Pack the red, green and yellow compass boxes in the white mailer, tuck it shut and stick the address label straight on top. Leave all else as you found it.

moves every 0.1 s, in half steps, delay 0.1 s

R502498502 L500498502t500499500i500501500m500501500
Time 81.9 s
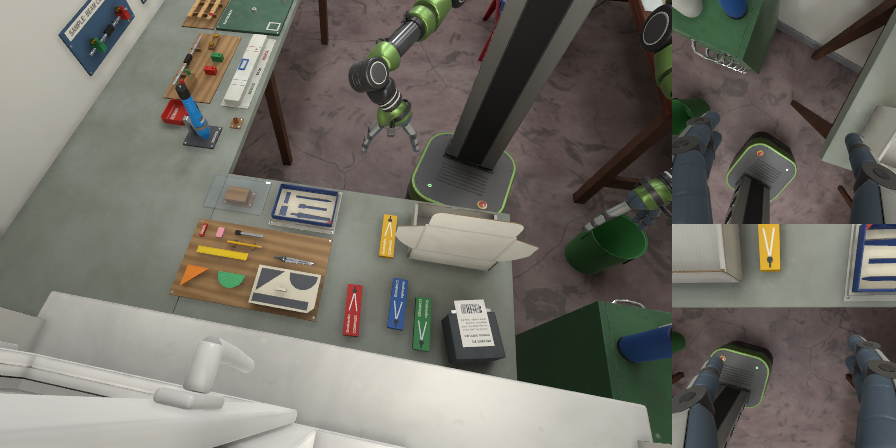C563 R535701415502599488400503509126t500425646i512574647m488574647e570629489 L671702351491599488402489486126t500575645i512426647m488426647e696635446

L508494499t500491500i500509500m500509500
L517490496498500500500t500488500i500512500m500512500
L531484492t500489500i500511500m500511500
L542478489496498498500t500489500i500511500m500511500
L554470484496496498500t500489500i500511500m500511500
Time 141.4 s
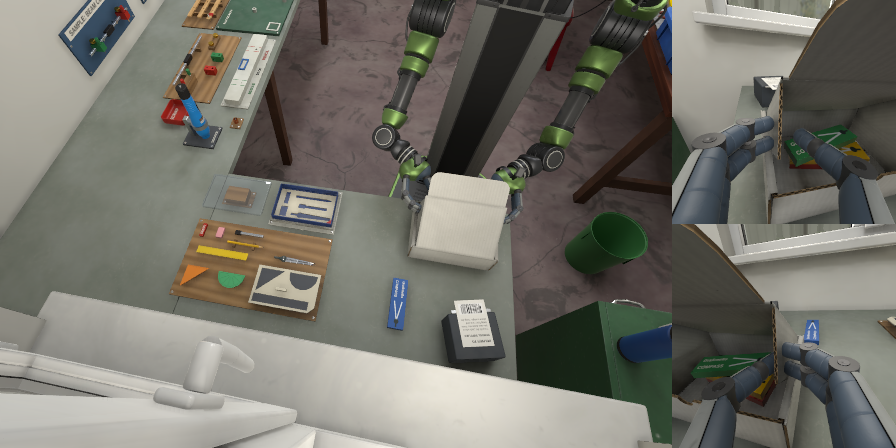C563 R555717374507520402400500493000t500490644i512505644m488506646e561646482 L606717365460521411409500541027t500522645i512477646m488479646e674643459

Li500491500m500489500
Li500499500m500496500
hold
L505500513t500501500
L512500534
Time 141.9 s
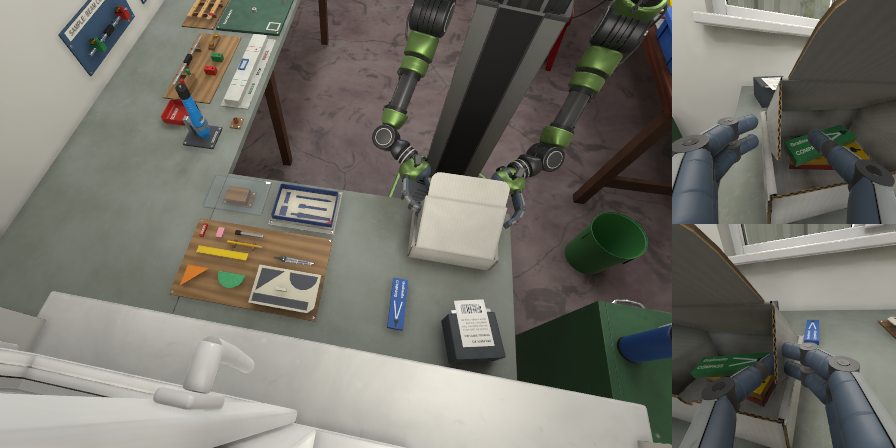C563 R555717374507520402400500493000t500490644i512505644m488506646e561646482 L606717365460521411409500541052t500534646i512465646m488466646e674643458

L517500558
L520498573500502498500
L516496572499504492500
Rt500515492 L511494560498508484500
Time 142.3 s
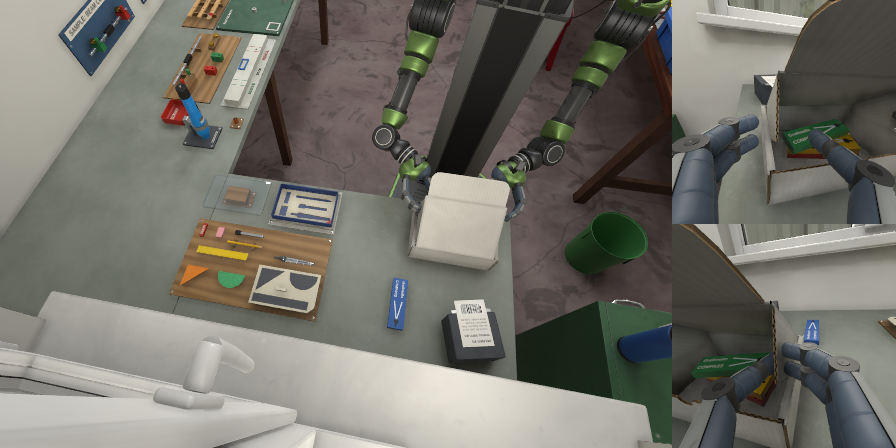C563 R555717374507520402400500493000t500490644i512505644m488506646e561646482 L608717372459521411409500542052t500535646i512466646m488466646e678641462

L505488547497514473500
L499482540496520465500
L496478538494522461500
L492474535495524459500
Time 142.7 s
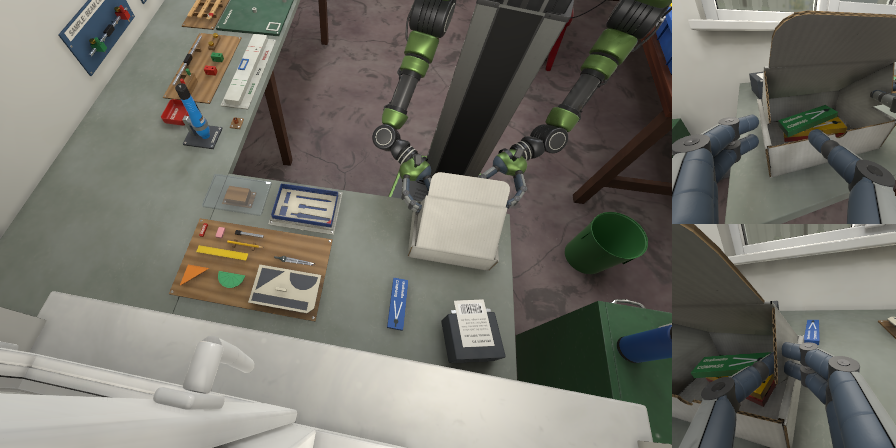C563 R555717374507520402400500493000t500490644i512505644m488506646e561646482 L609716381456526414414514549052t500535646i512466646m488466646e687637469

L490474533492522461500
L489472529492522463500
L489472527492520465500
L487474525492518467500
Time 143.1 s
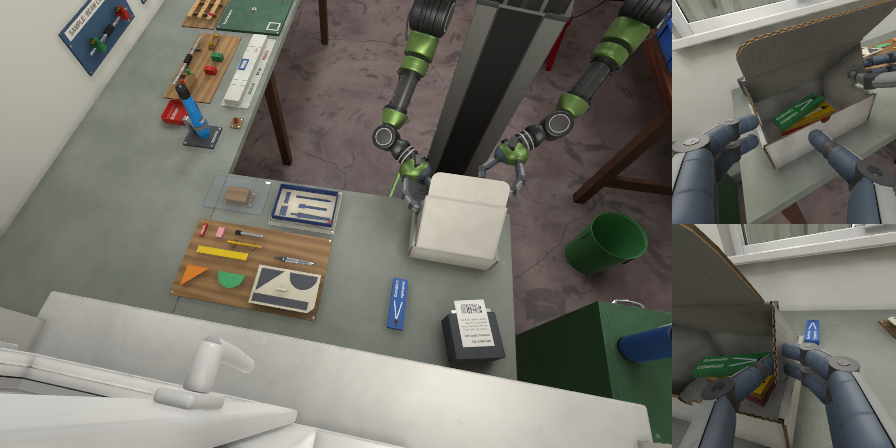C563 R555717374507520402400500493000t500490644i512505644m488506646e561646482 L607712386452532418424532557052t500535646i512466646m488466646e692634471

L485474522491518471500
L485476522491516473500
L486476520491516473500
L484476518489514473500
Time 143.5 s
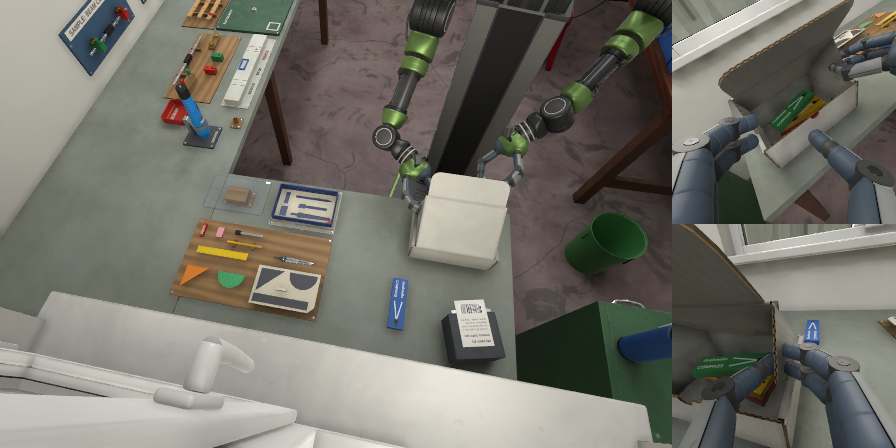C563 R555717374507520402400500493000t500490644i512505644m488506646e561646482 L605708390450537422437546562052t500535646i512466646m488466646e699632469

L482474514489514473500
L481472512487512472500
L477472509487510472500
L475470507483508472500
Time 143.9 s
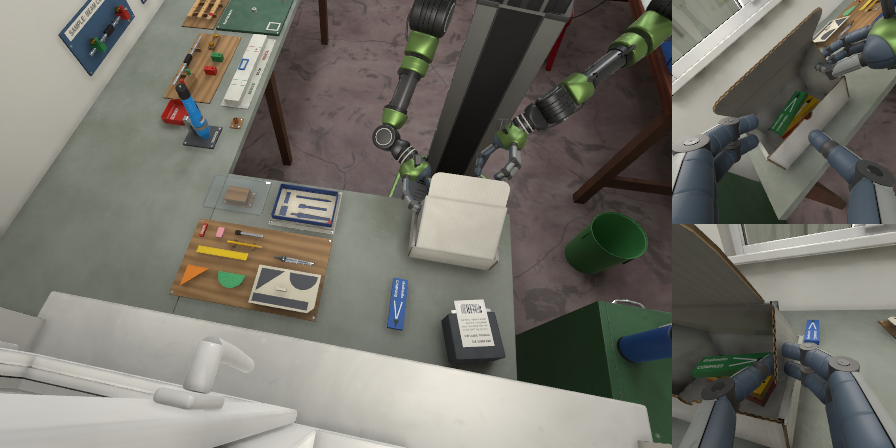C563 R555717374507520402400500493000t500490644i512505644m488506646e561646482 L602704393449540424450559564052t500535646i512466646m488466646e705632463

L471466505479506469500
L467462504476502465500
L460458501468498462500
L454454497460492459500
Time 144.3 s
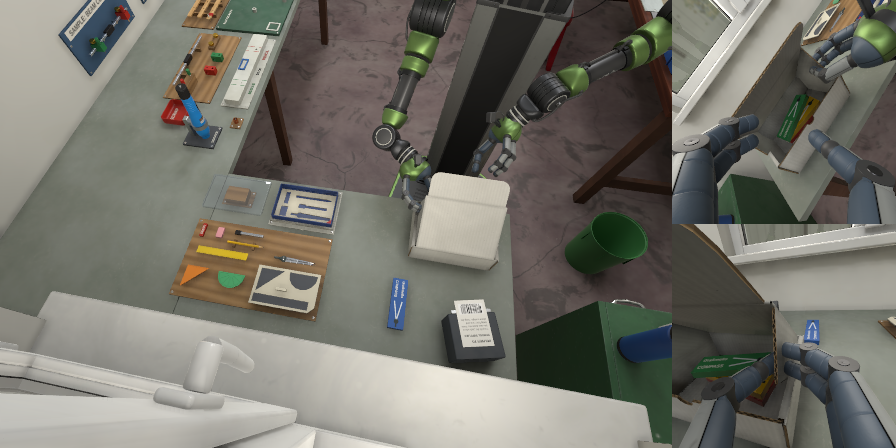C563 R555717374507520402400500493000t500490644i512505644m488506646e561646482 L598699394452541422464572559052t500535646i512466646m488466646e707633453

L449452492452486458500
L447452490449482456500
L449460488448480458500
L457468489452480460500
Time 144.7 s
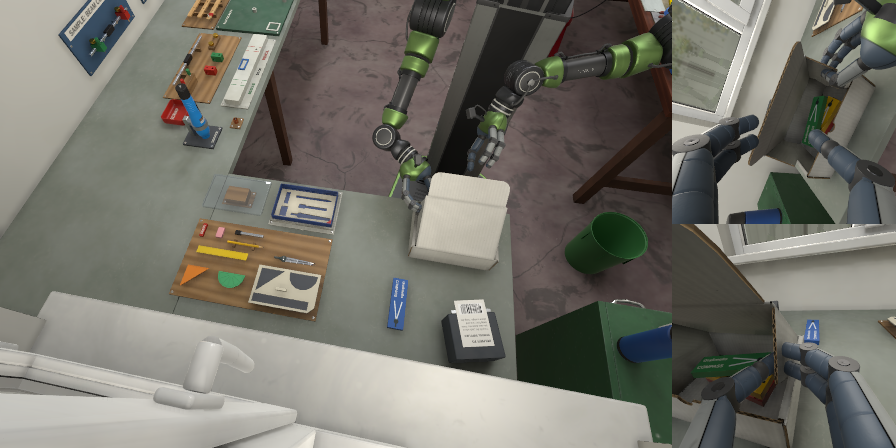C563 R555717374507520402400500493000t500490644i512505644m488506646e561646482 L590692393465531412481590539052t500535646i512466646m488466646e697639439

L467482486458482467500
L476494483467486474500
L485510476478490481500
L488522464487494488500
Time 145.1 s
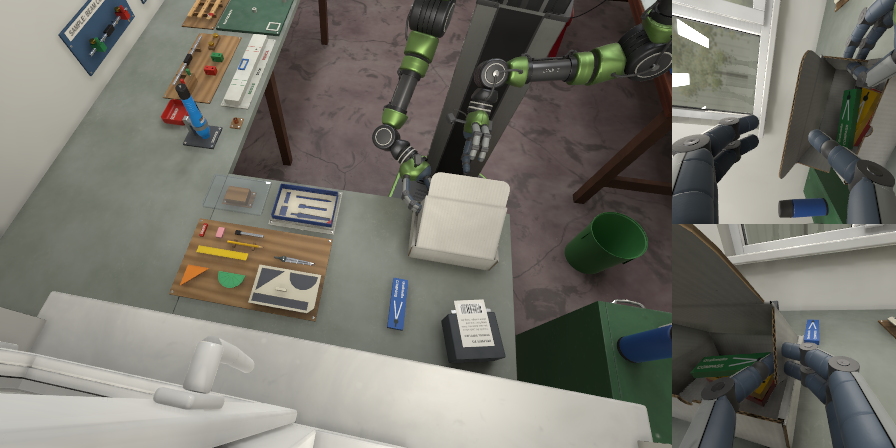C563 R555717374507520402400500493000t500490644i512505644m488506646e561646482 L584688390480512403499599512052t500535646i512466646m488466646e678645437

L491532459
Rm500494498 L493536457
L496530465
L499518478
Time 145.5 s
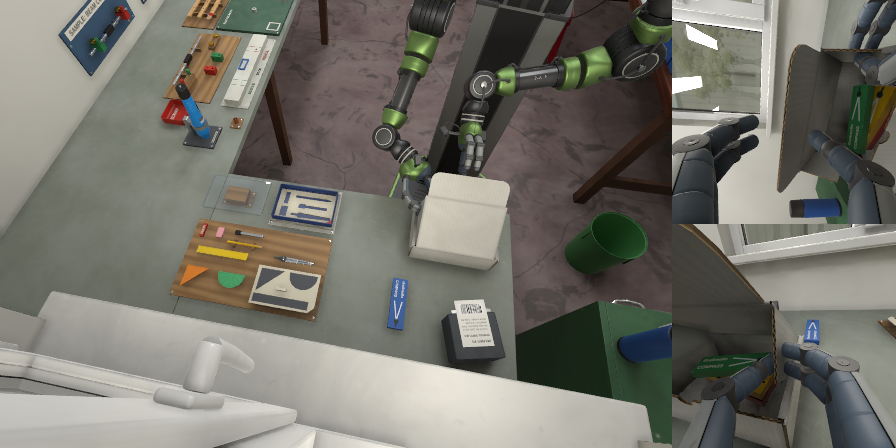C563 R555717374507520402400500493000t500490644i512505644m488506646e561646482 L582693383482508402502600508052t500535646i512466646m488466646e674645438

L499508490
hold
hold
hold
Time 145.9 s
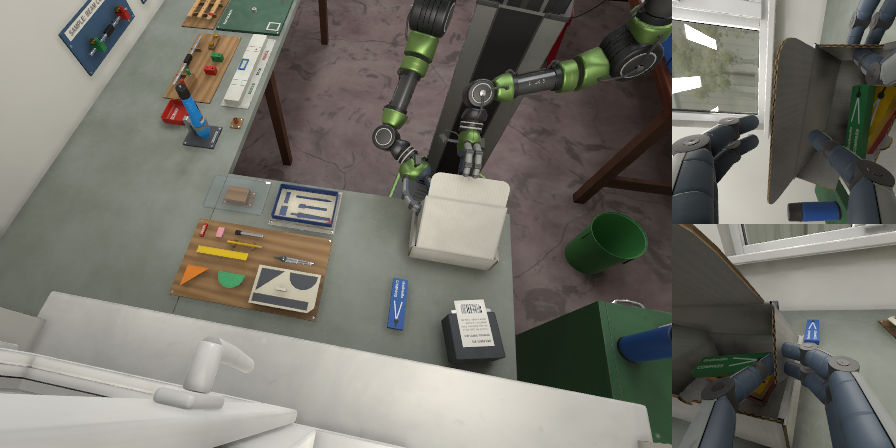C563 R555717374507520402400500493000t500490644i512505644m488506646e561646482 L582695381482509402502600508052t500535646i512466646m488466646e673645438

Rt500512494i500489495m500495498 L504498500500502500500t500495500i500504501m500504501
R504502504t500504498i500496498m500498499 L504496500500504500500m500505501
R505502525t500499500i500501500m500501500 L506496499t500495500i500505500m500505500
R506502549t500498500i500502500m500502500 L506496499500504500500t500494500i500505500m500506500
R510502574t500497500i500503500m500503500 Lt500494500i500505500m500506500
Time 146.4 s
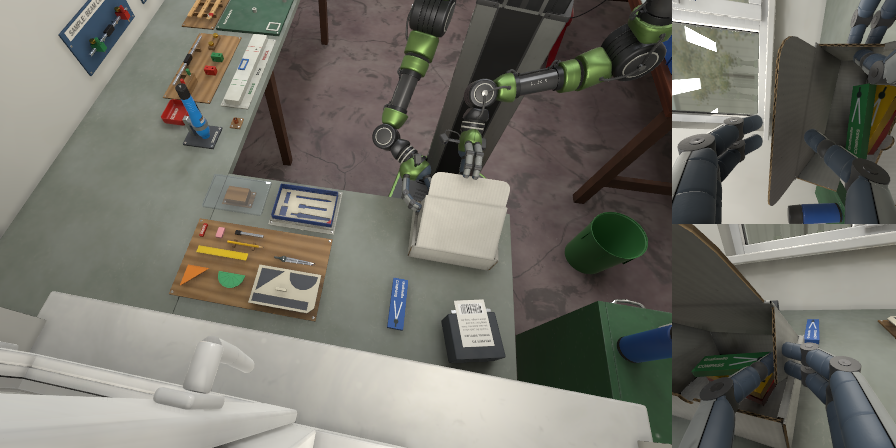C563 R555718375507520402400500493001t500488645i512506644m488507646e561646483 L582694381480509402502600509042t500530646i512470647m488471647e675645438

R509500584502498500500t500496500i500504500m500504500 Lt500494500i500505500m500506500
R499502578506494499500t500489500i500511501m500514500 Lt500494500i500505500m500501500
R485504565510492497500t500491500i500512502 Lt500494500i500505500
R465508540515490496500i500510502 Lt500494500i500505500
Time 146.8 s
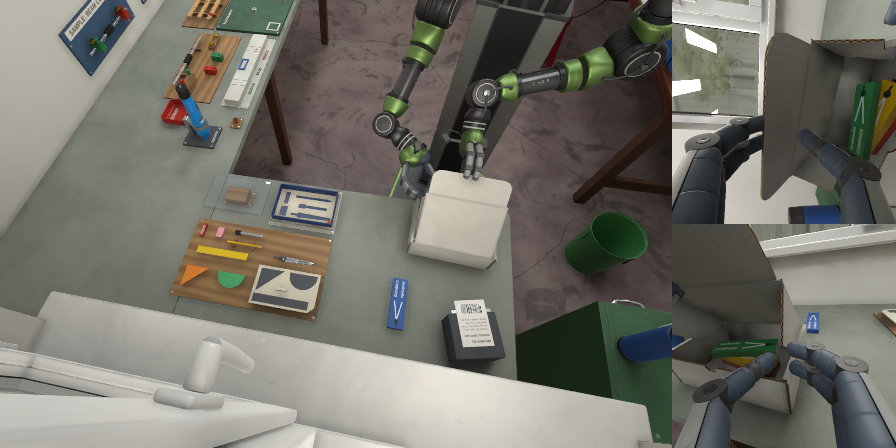C563 R556718388509522403400501491017t500480645i512514645m488515646e567645491 L583694381479509403502600509030t500522646i512475647m488475647e676645438

R450508514519490496500 Lt500494500i500500499
R438502481523490495500t500500501i500503501 Lt500494500i500499500
R431494450527490495500 Lt500494500
R429482415535490494500 Lt500494500
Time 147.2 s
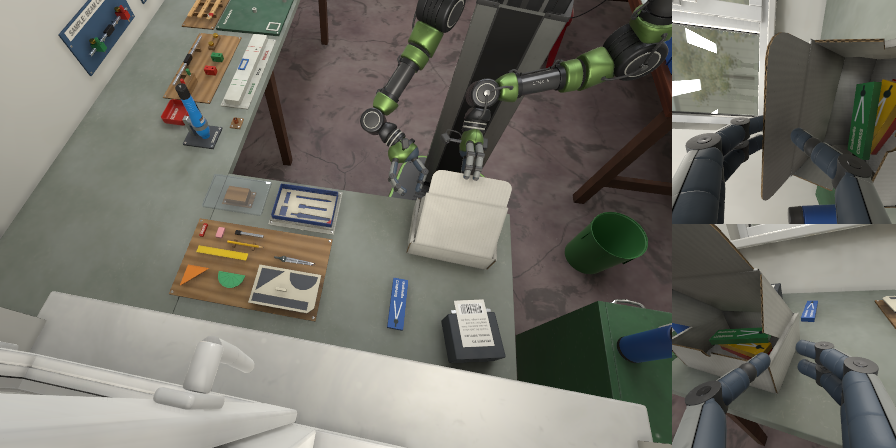C563 R547719388516533407401505485027t500477646i512521646m488522646e565646486 L583694381479509403502600509022t500514646i512475647m488474647e676645438

R430472387541492495500 Lt500494500
R443462369547494497500 Lt500494500
R459456364546498499500 Lt500499499i500502499m500502499
R484458377546500501500 Lt500495497i500507498m500507498
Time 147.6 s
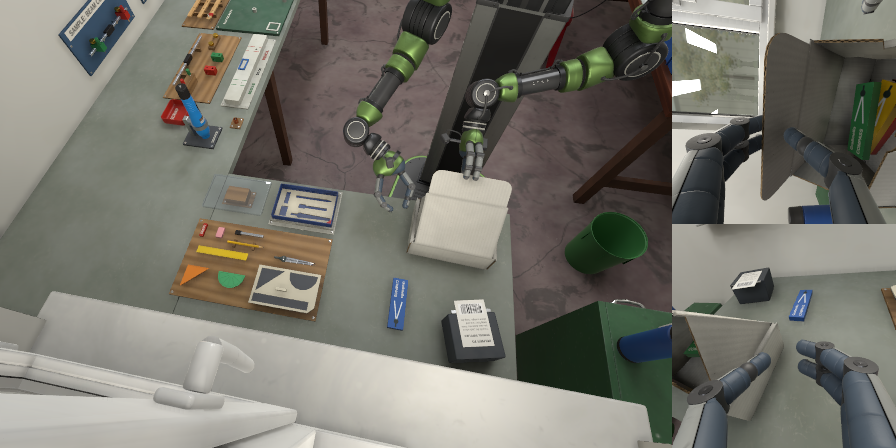C563 R537716372520551417402511483027t500477646i512521647m488522646e557646476 L583694381479509403502600509016t500508646i512475647m488474647e676645438

R510466392542502505500 Lt500488493i500513496m500513496
R545478405541504507500 Lt500481489i500518494m500518494
R577490410539506511500 Lt500484490i500516495m500515495
R609500414541510513500 Lt500487492i500514495m500514495
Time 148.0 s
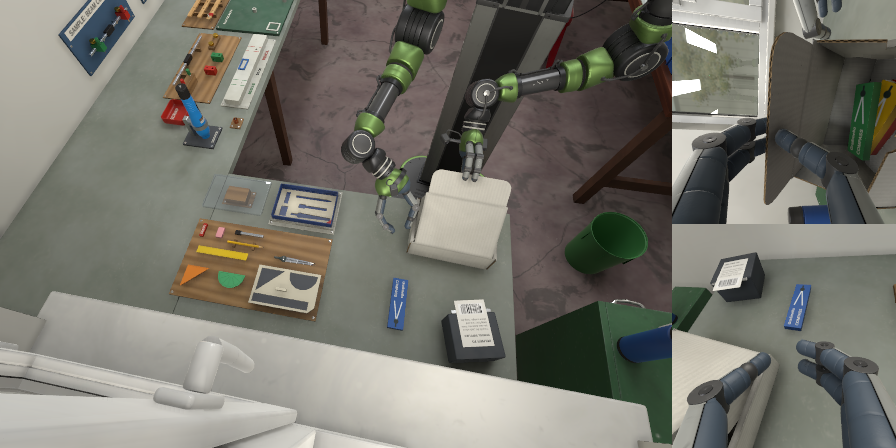C563 R539712355518570431402512487027t500477646i512521647m488522646e550644463 L582694381479509403502600509000t500500641i512483645m488483644e676645438

R628508418539510515500 Lt500487493
R638516423539512515500 Lm500513496
R635522433537512514500
R617528447533510514500 Lt500486492
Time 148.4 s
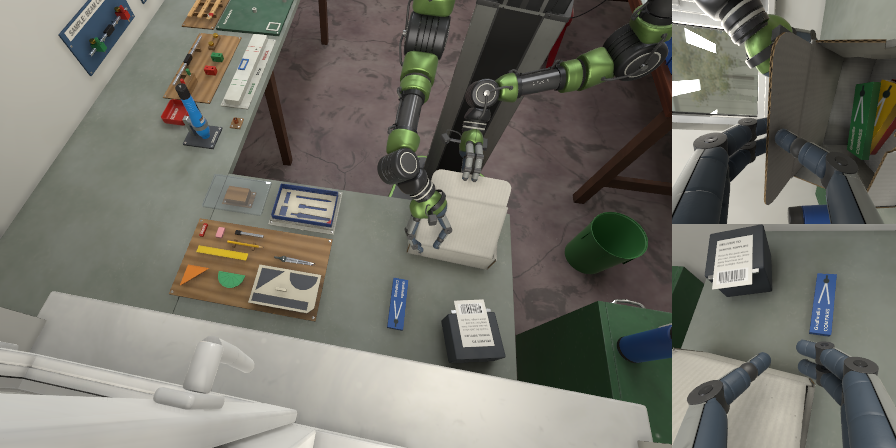C563 R558714342508585448400506494027t500477646i512521647m488522646e553641452 L583694381479509403502600509000t500499641i512484645m488483645e676645438

R591534464527508511500
R558542483519506508500
R535548496511504505500 Li500514495m500514495
R515550506506502503500
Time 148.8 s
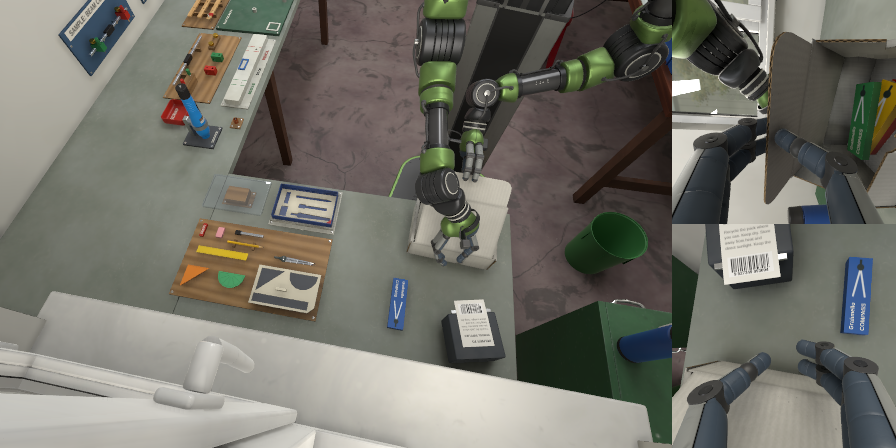C563 R572720336501592461400501500027t500477646i512521647m488522646e558636439 L583694381479509403502600509000t500499641i512484645m488483645e676645438

R507548509
R501534508
R501518506
hold
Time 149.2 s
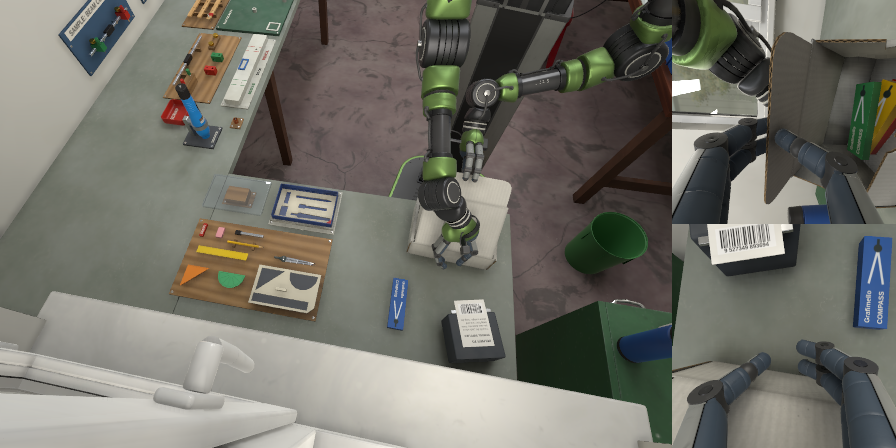C563 R574727337500593462400500500027t500477646i512521647m488522646e559633433 L583694381479509403502600509000t500499641i512484645m488484645e676645438

hold
hold
R501498508500502500500 L502506504490504503500
R504498515500506500500 L503516506477506505500
R504498517 L503530508463506510500
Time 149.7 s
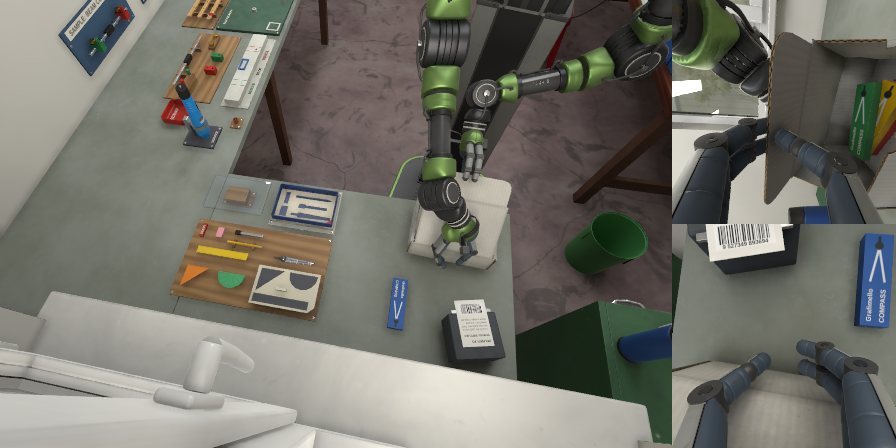C563 R574728337500593462400500501027t500477646i512521647m488522646e559633433 L583695381479507403502600507000t500499641i512484645m488484645e676645438

L503538506452504511500
R501498508 L500540504452502513500
R501500508 L498540500456502511500t500487493i500516494m500515494
Rt500499499 L498542498469502508500
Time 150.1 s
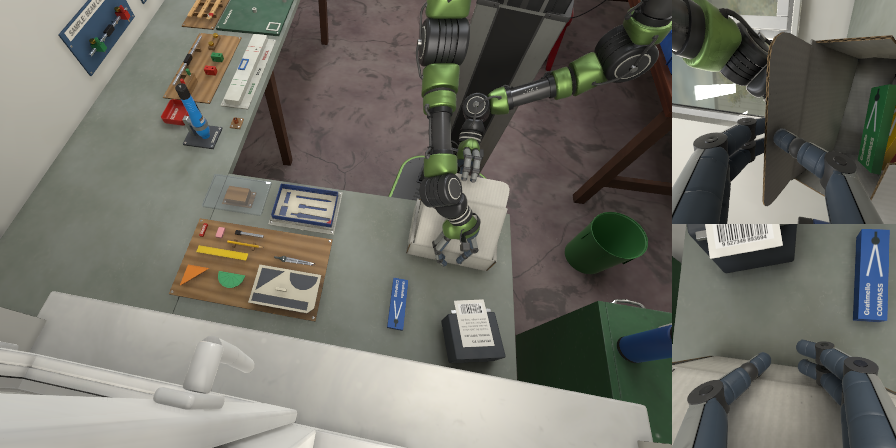C563 R574727338499592462400500503027t500478646i512521647m488522646e559635436 L583699382477482404496598482000t500498640i512483645m488482645e671646438

R501504508 L499546494
Rt500499500 L499548488492500503500t500491495i500518493m500518493
L498548482
L499544476498498500500
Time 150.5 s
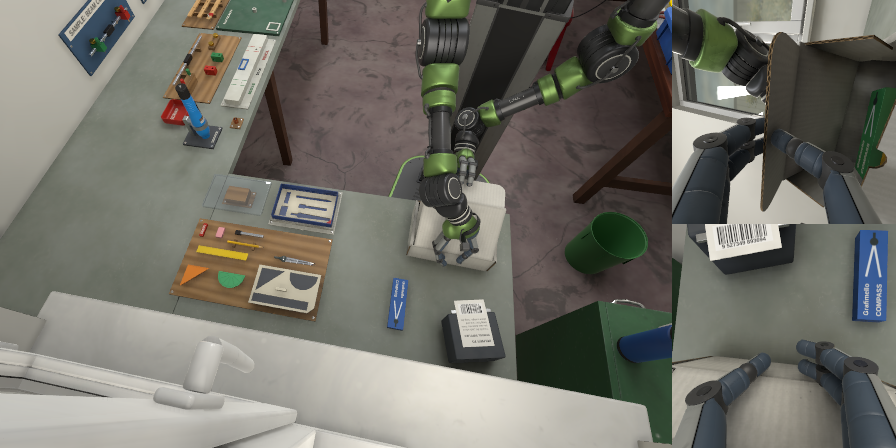C563 R574727338499592462400500504027t500477645i512521647m488522646e559635436 L583706382477470407493595471000t500496640i512482646m488482645e660646438

L497538471498498500500
Rt500499500m500501501 L499526478
hold
L503508492t500487492i500516494m500515494
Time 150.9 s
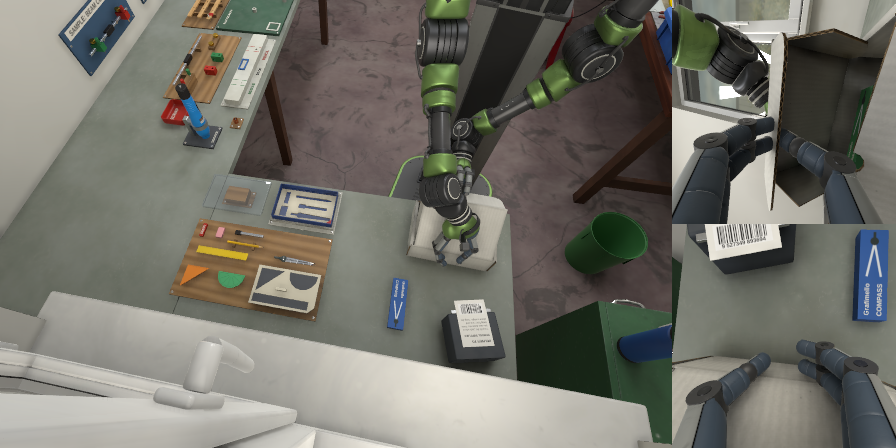C563 R574727338499592462400500503028t500477645i512521647m488522647e559635437 L582711379477468408493595469000t500499642i512483645m488483645e650645437

Rt500499501
hold
hold
L506502503523498495500t500493496i500508497m500508497
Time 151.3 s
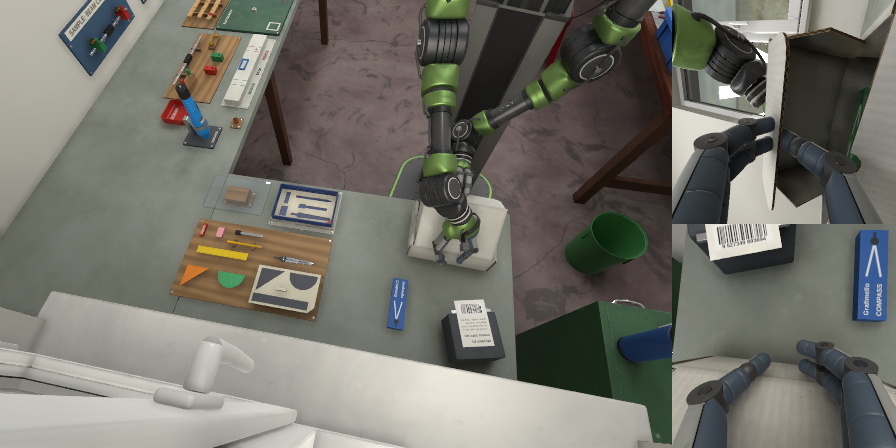C563 R574727338499592462400500503028t500477646i512521647m488522647e559635437 L582712378477468408493595469000t500500642i512484645m488483645e649645437

L507500507544496489500t500499500i500501500m500501500
Rm500499499 L509500513562496485500t500501500i500499500m500499500
Rt500499500 L507506513576498483500t500502499i500498500m500498500
R503504508 L505510511585500482500t500503499i500498500m500497500
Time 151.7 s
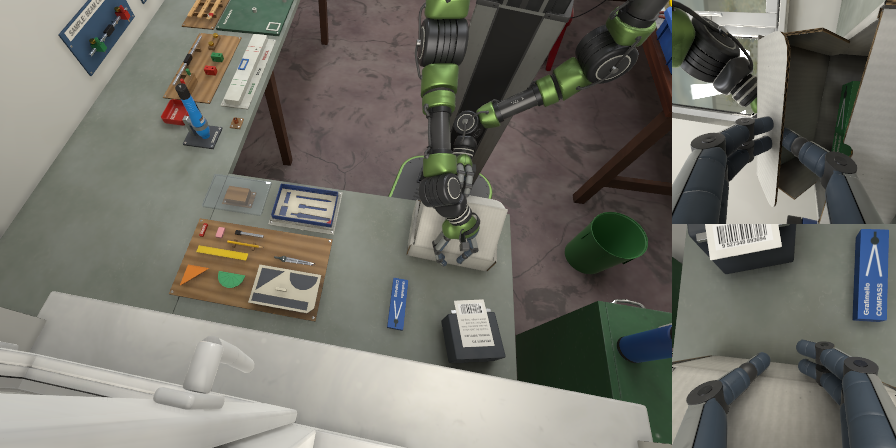C563 R574727338499593462400500503028t500477646i512521647m488522647e559635437 L582712379478490403499599490005t500502643i512480645m488481645e660646438

R503498512 L501508506587502482500t500513500i500494500m500493500
R504488515500496500500 L500506504580502485500t500521501i500492501m500491501
R507476513m500501500 L498502502568502488500t500521501i500492500m500491500
R510464515 L498500502552500490500t500511502i500494501m500492501
